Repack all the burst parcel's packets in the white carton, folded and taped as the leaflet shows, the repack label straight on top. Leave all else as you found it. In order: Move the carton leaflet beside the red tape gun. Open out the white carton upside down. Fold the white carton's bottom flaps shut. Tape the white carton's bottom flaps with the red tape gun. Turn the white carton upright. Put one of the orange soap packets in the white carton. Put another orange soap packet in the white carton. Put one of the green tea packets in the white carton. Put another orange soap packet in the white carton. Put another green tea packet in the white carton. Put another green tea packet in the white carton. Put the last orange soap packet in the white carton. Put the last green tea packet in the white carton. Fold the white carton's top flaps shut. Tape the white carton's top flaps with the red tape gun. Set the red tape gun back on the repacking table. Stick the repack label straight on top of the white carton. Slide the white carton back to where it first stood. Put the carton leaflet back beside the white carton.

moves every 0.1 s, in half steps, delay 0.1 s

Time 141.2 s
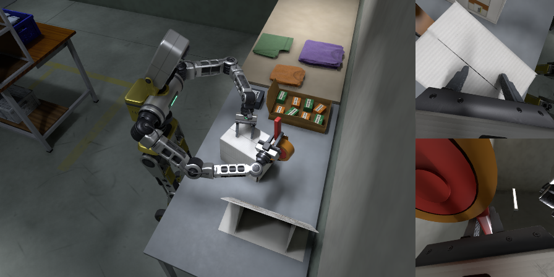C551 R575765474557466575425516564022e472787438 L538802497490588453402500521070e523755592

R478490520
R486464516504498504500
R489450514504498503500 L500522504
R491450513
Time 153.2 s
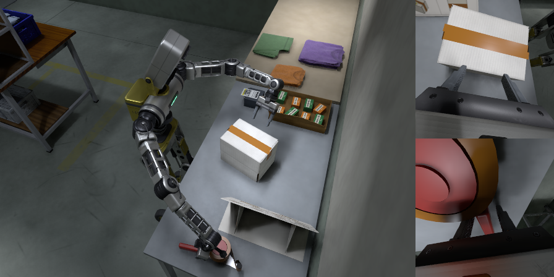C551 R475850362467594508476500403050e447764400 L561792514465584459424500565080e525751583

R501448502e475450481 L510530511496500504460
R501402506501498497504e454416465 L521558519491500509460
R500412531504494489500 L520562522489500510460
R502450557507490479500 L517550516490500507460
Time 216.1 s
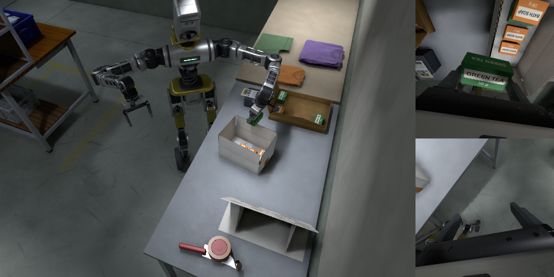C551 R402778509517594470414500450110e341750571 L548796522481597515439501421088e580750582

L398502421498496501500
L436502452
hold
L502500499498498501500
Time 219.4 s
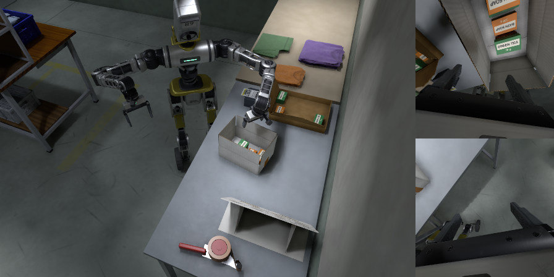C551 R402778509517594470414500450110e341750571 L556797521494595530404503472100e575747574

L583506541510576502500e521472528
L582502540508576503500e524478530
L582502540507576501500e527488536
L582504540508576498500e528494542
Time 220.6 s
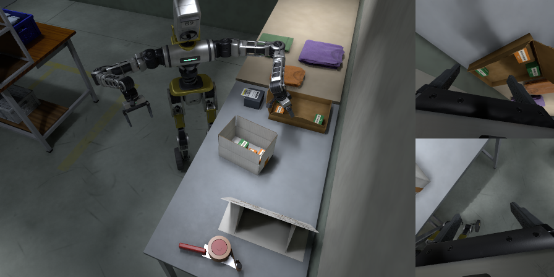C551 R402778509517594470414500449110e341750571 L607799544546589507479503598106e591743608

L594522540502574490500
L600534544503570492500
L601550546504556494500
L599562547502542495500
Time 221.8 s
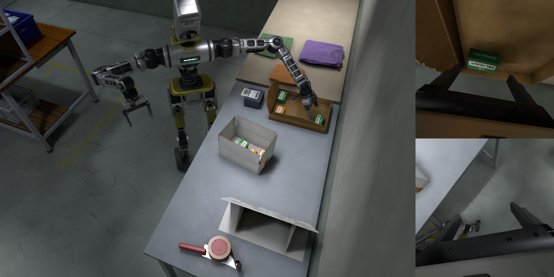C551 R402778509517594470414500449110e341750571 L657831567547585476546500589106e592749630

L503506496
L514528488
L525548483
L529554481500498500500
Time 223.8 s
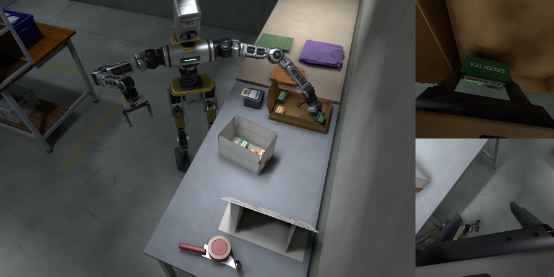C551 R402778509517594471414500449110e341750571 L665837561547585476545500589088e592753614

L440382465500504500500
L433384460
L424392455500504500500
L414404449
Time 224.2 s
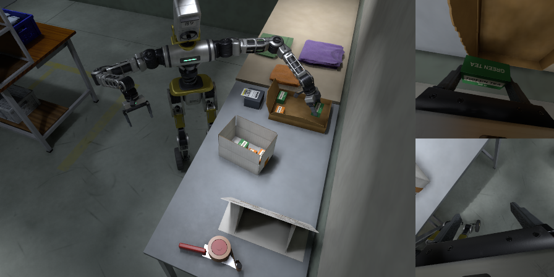C551 R402778509517594470414500449110e341750571 L651809554547585475547500588088e592746630

L402424442500504500500
L390444436
L382470434501504502500
L379488431501506502500
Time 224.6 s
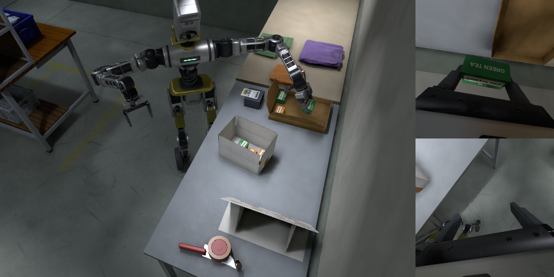C551 R402778509517594470414500449110e341750571 L633795543547584474549500587088e592745628

L378500429e497480435
L378504429498504501500e494476425
L379502431498504501500e488476417
L377504432501504502500
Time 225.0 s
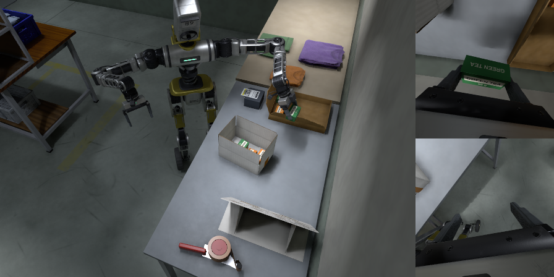C551 R402778509517594470414500450110e341750571 L607794528546584472552500586088e592741614

L377504432501504502500
L377506432500504500500
L379504433500504500500
L379504431500504500500e443488399
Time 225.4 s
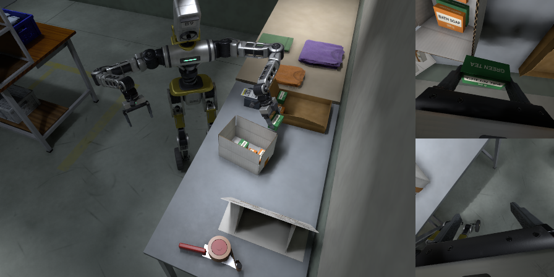C551 R402778509517594470414500450110e341750571 L580795513545585472554500584088e586738594

L379504431500504500500e434490403
L387504435498504501500e430496414
L429502461
L476498487500502500500
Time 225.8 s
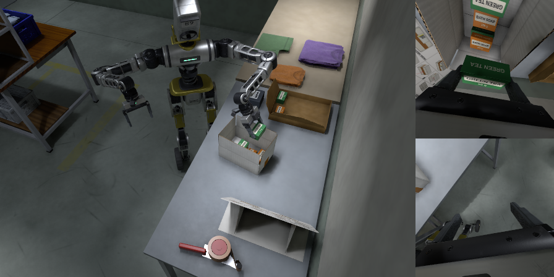C551 R401778509517594470414500450110e341750571 L555796499544585470556500583088e572736572

hold
hold
hold
hold
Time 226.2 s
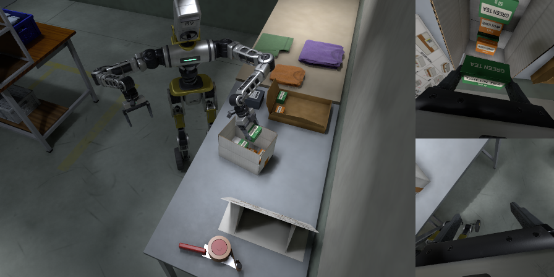C551 R402778509517594470414500449110e341750571 L551796497544585470557500582088e570736570

L500544500
L500590500
L500614500
L500612500
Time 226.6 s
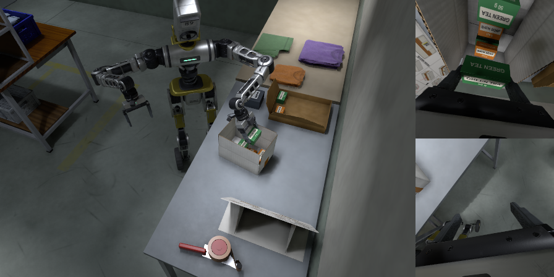C551 R402778509517594470414500449110e341750571 L551808497544585470557499582088e569744568

L501610502e485550487
L501606502e484546490
L500588500e481542489
L498566501
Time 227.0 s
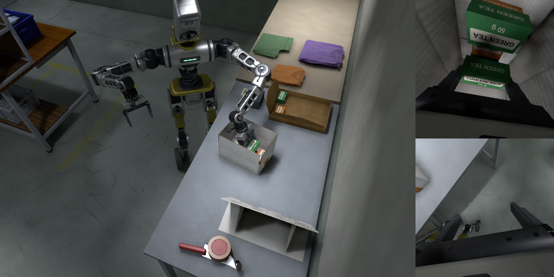C551 R402778509517594470414500449110e341750571 L552832497544585470557499582088e565754566

L498538501
L501516502500500500512
L500504500
hold
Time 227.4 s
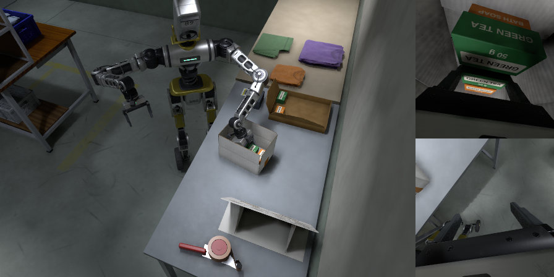C551 R402778509517594470414500449110e341750571 L552838497544585470557500582088e564757565

hold
hold
hold
hold
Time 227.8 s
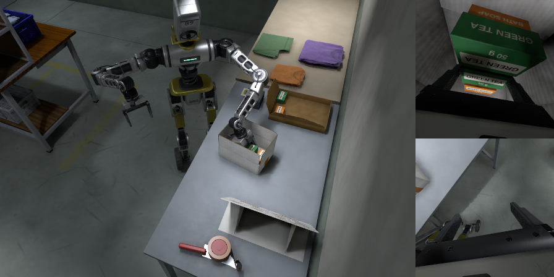C551 R402778509517594470414500449110e341750571 L552839497544585470557500582100e564757565

hold
L500456500
L500410500
L502378499
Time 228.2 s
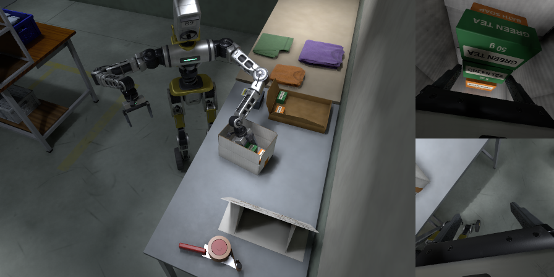C551 R402778509517594470414500449110e341750571 L551830497544585470557500582100e566753566

Re498500501 L500370500e521432516
L502366504501500502500e517428516
L509372513502498504500e522438527
L534416550510496515500
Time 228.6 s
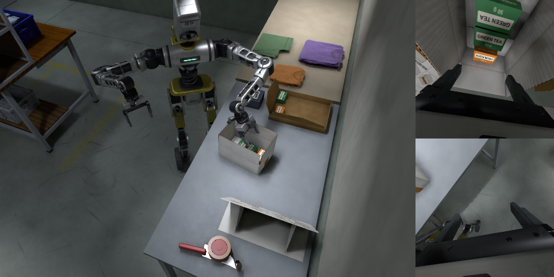C551 R402778509517594471414500449110e341749571 L552805498543585470557500582100e570742569

L562466588515494526500
L577498609519490533500
L577508614520490535500
L575510615521492534500
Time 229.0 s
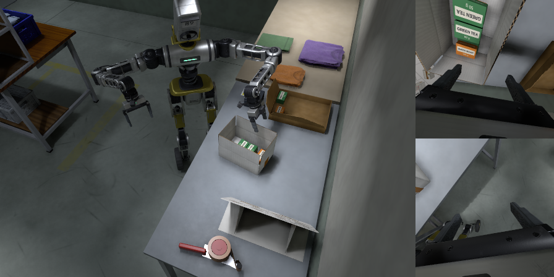C551 R402778509517594470414500449110e341750571 L564797517527595481552502585100e583738586

L576510616521492534500
L576510616520490535500
L576512616520490535500
L574516613520492532500
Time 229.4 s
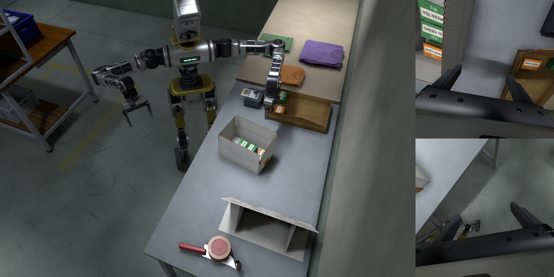C551 R402778509517594470414500449110e341750571 L583799544499600498546502589100e592743617

L572526609519492529500
L571540603514494524500
L570556599512494519500
L565572590507496510500
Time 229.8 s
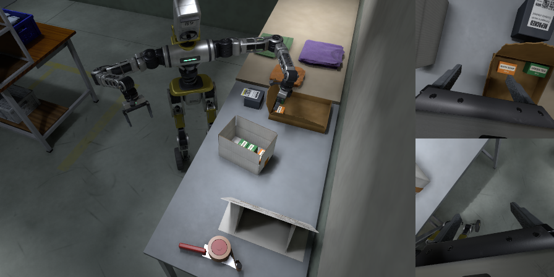C551 R402778509517594470414500449110e341750571 L596806564481598507542501591100e592746629

L560584580504498504500
L555592575
L552590568
L532556542
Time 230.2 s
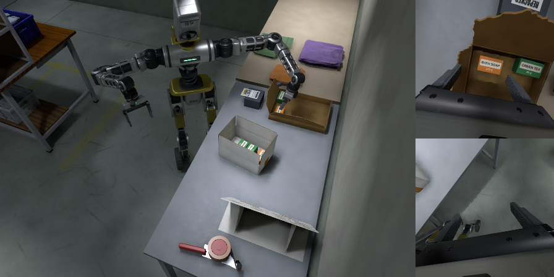C551 R402778509517594470414500449110e341750571 L609824582477597510540500592100e591747637

L512518514
hold
hold
hold
hold
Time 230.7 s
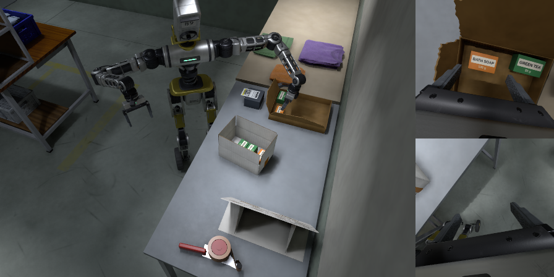C551 R402778509517594470414500449110e341750571 L611829586478597510540500592100e591747638

L492530502
L484558504
L485564505
L487554504
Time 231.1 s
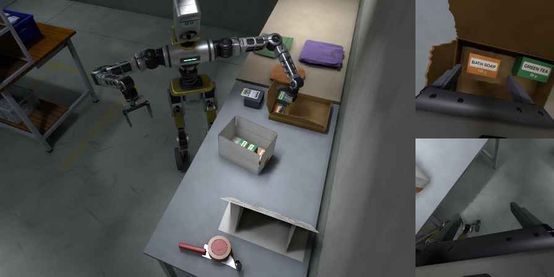C551 R402778509517594470414500449110e341750571 L609837586478597510540500592100e591748636

L488548504
L488544504499502498492
L493530504
L496514502500500500482
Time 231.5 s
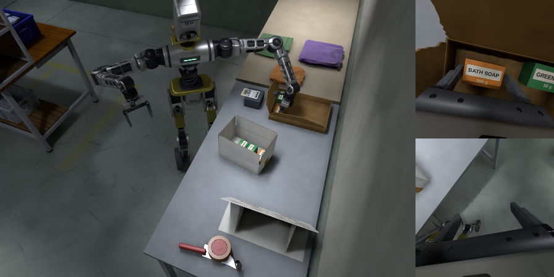C551 R402778509517594470414500449110e341750571 L607847587478597510541500591092e592749632

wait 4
L500502500500500500490
hold
hold
L500454500
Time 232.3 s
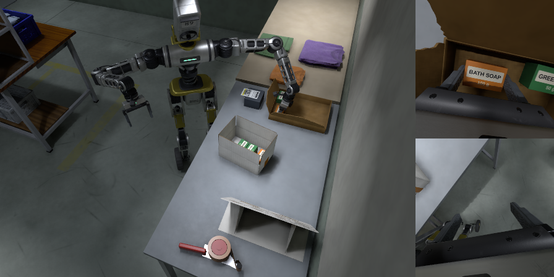C551 R402778509517594470414500449110e341750571 L607848587478597510541500591081e592749631

L496406497
L482380487500502500500
L467378474
L457380463501504502500
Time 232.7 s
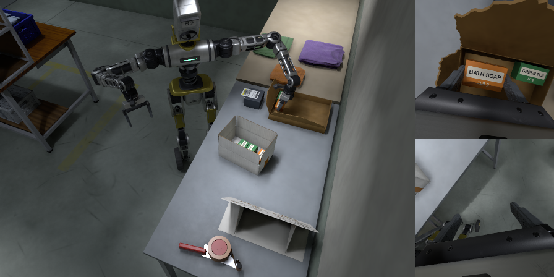C551 R402778509517594470414500449110e341750571 L604829585479597510542500591081e591747640

L449384456501504502500
L441390449501506502500
L430400441501506502500
L419424431500506500500
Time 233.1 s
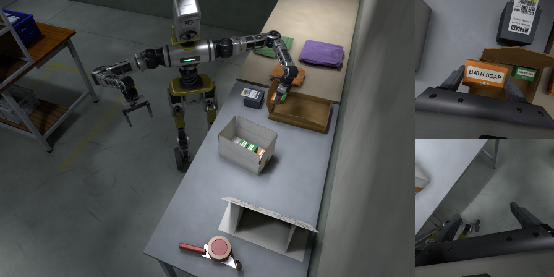C551 R402778509517594470414500450110e341750571 L591802573479597511545500589081e591746639

L410446422500506500500
L403470417501506502500
Re499500498 L399488414501506502500e503490403
L398500412500506500500e495488395
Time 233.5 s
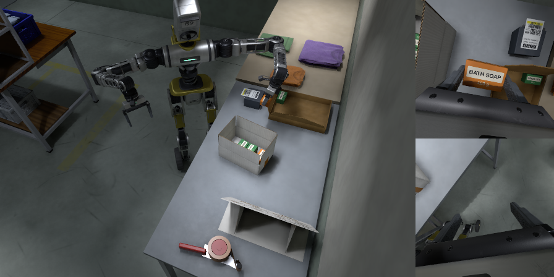C551 R402778509517594470414500450110e341750571 L573795558479597512549500587081e593745626

L398502412498506501500e486488395
L397506415498506501500e476494389
L399504414498506501500e465496385
Re498496501 L398506412500506500500e456496388
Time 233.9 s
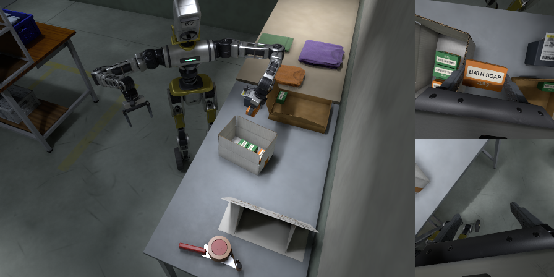C551 R402778509517594470414500449110e341750571 L551795539480597513553500585081e590743602

L398506412498504501500e443492390
L398504412498504501500
L406502419498506501500
L441502449
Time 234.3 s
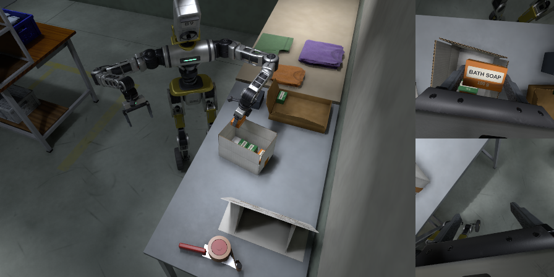C551 R402778509517594470414500450110e341749571 L529796520480597514556500583081e578742578

hold
hold
L504500500
L502510499
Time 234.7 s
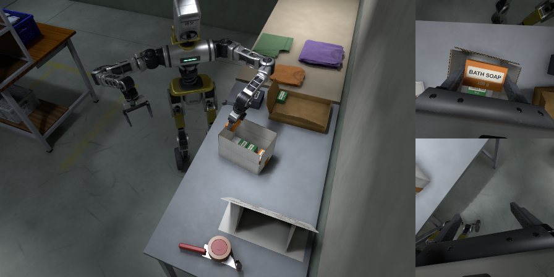C551 R402778509517594470414500449110e341749571 L524796516480597514557500582081e572743571

L500552500
L500600500
L502626499e493550495
L502630499e487552493
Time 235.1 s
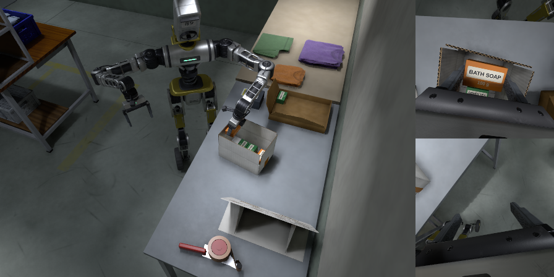C551 R402778509517594470414500449110e341749571 L524811516480597514557500582081e571748570

L500628500e482558491
L499624503e480556492
L501606502
L502578499
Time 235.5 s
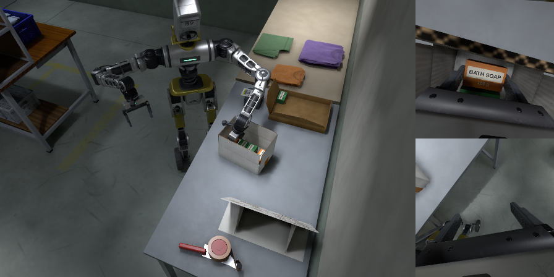C551 R402778509517594471414500449110e341749571 L524838516480597514557500582081e568760569

L499544498
L500518500500500500510
L500504500
hold
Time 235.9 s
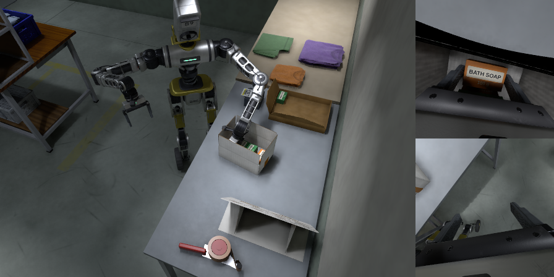C551 R402778509517594470414500449110e341749571 L524847516480597514557500582091e565766568

hold
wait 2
L500458500
L500412500
L502382499e526440507
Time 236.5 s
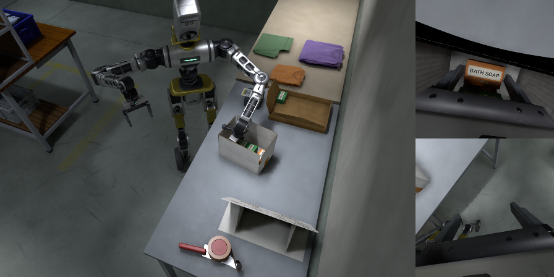C551 R402778509517594471414500449110e341750571 L524838516480597514557500582091e567762569

L500374500e521436507
L500370500e517438507
L502370504e516440510
L515382517
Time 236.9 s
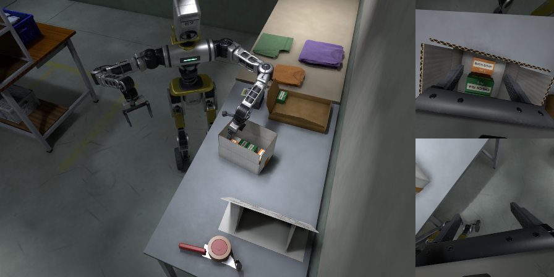C551 R402778509517594471414500449110e341750571 L524810516480597513557500582091e572748571

L536402536500498500503
L561446564500496500500
L581486587502494499500
L592506595503494501500
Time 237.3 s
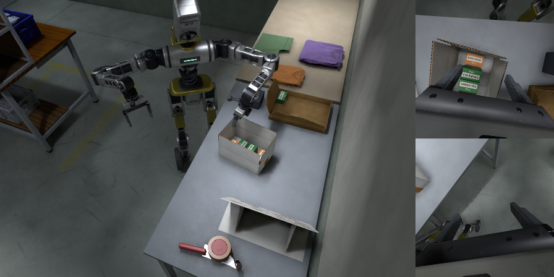C551 R402778509517594470414500449110e341750571 L536797529480597513555500584094e582743585

L593508597501494502504e553504616
L593506597500494500500e541500623
L591506598502494499500
L591508598502494499500
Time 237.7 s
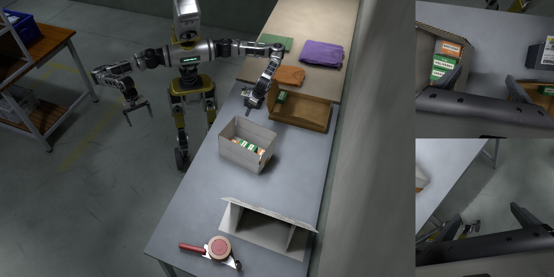C551 R402778509517594470414500449110e341749571 L554798547479597511551501586098e590744605

L593506597502496499504
L593506597502496499500
L593506597502494499500
L592508595500494500500
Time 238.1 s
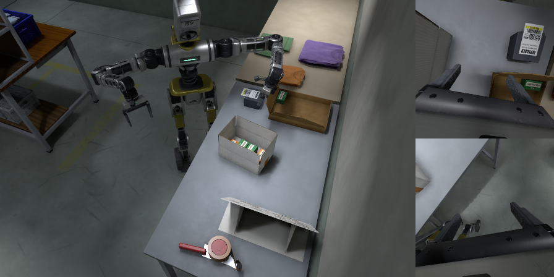C551 R402778509517594470414500449110e341749571 L576799571479597511547500588102e591746637

L590512596500494500503
Re502500499 L588524592e473508576
L587534591502496499500e475508562
L583548586e477504547
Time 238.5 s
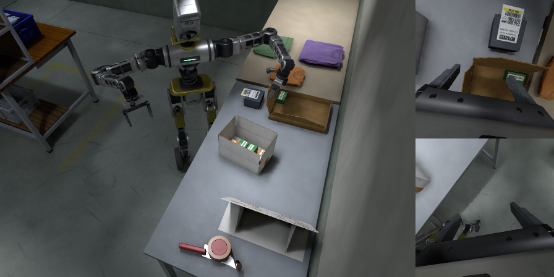C551 R402778509517594470414500449110e341749571 L595804591478597510544501590105e586747654

L579560583e480504537
L574570577
L570576574
L570580573
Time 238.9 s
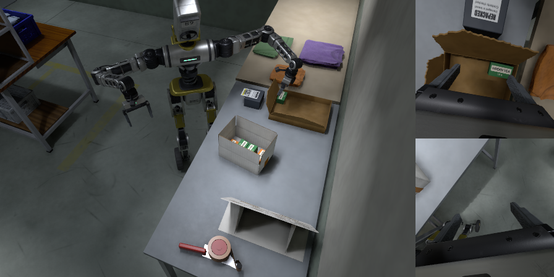C551 R402778509517594470414500449110e341749571 L611819608478597510543500590105e583748660

L564576566
L540546540
L515516513
hold
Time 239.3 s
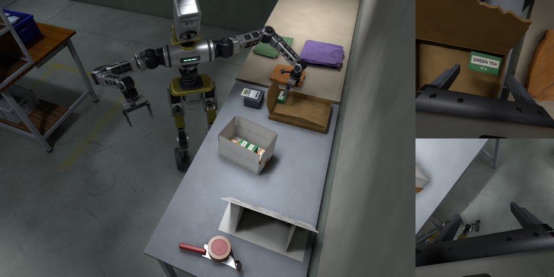C551 R402778509517594470414500449110e341749571 L620829618478597510543500590105e584748658

hold
hold
hold
L488524504500498500461
L478546509500500500460
